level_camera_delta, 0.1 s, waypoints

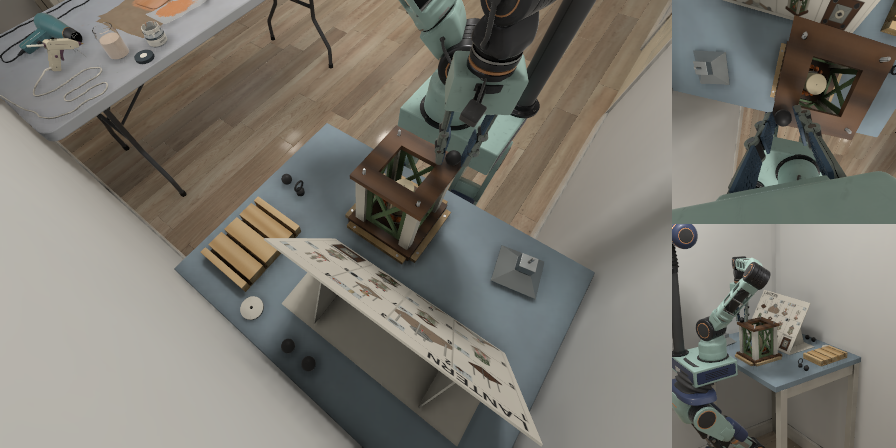R 193 480 394, 0 100 -1, -99 0 16, 34. Base. Camera 698, -5 88 47, 100 6 0

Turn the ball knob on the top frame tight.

R500500500500490501466 B500500500
